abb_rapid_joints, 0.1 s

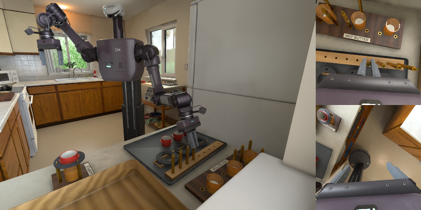R joints -9 139 37 122 -75 51 150, 374 -238 460, 0 0 -100, 0 -100 0, 110. L joints -3 10 36 101 -11 -84 35, 417 543 98, 20 32 -92, 85 -53 0, 12. Torso joints 818. Base. Camera 1059 557 452, -93 -27 -26, -27 96 -1
T_ROB_R: MoveAbsJ [-8.6,139.2,37.0,121.8,-74.6,51.0,150.1], vmax, fine, tool0;
T_ROB_R: g_MoveTo 110.0;
T_ROB_L: MoveAbsJ [-3.0,10.4,35.8,100.9,-11.2,-83.6,35.3], vmax, fine, tool0;
T_ROB_L: g_MoveTo 12.5;
Set_torso [817.7];
Set_base [0.0,0.0,0.0];

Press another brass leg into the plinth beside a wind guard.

T_ROB_R: MoveAbsJ [-8.7,139.3,37.0,121.8,-74.6,51.0,150.1], vmax, fine, tool0;
T_ROB_L: MoveAbsJ [-3.0,10.3,35.7,100.7,-11.2,-83.5,35.3], vmax, fine, tool0;
T_ROB_L: g_MoveTo 0.0;
Set_base [-0.1,0.0,0.0];
